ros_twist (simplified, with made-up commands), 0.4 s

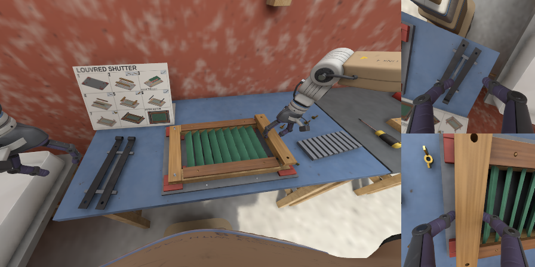R 439 -363 70, -2 19 -98, -2 98 19, 43, tips 0 -30 145, 0 30 146. L 309 365 186, 0 0 -100, -43 90 0, 54, tips 0 36 146, 0 -35 146. Base. Camera 98 -8 527, 64 -7 -76, -10 -99 0

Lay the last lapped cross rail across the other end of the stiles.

right_twist: {linear: {x: -0.002, y: 0.004, z: -0.005}, angular: {x: 0.00, y: 0.00, z: 0.00}}
right_gripper: {position: 0.028}
right_thumb: {thumb_x: 0.000, thumb_y: 0.000, thumb_z: 0.000}
right_index: {index_x: 0.000, index_y: 0.000, index_z: 0.000}
left_twist: {linear: {x: 0.000, y: 0.000, z: 0.000}, angular: {x: 0.00, y: 0.00, z: 0.00}}
left_gripper: {position: 0.055}
left_thumb: {thumb_x: 0.000, thumb_y: 0.000, thumb_z: 0.000}
left_index: {index_x: 0.000, index_y: 0.000, index_z: 0.000}
cmd_vel: {linear: {x: 0.000, y: 0.000}, angular: {z: 0.000}}
